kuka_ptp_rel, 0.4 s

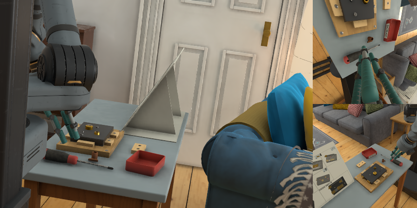R joints 48 -83 35 117 -47 54 12, 446 -61 73, 3 -45 -89, 57 -73 39, 27. Torso joints 676. Camera -883 -416 529, 97 9 -24, 13 -98 12

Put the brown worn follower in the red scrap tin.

PTP_REL {A1 14.51, A2 9.30, A3 -1.03, A4 -4.81, A5 25.58, A6 -11.98, A7 -12.58}
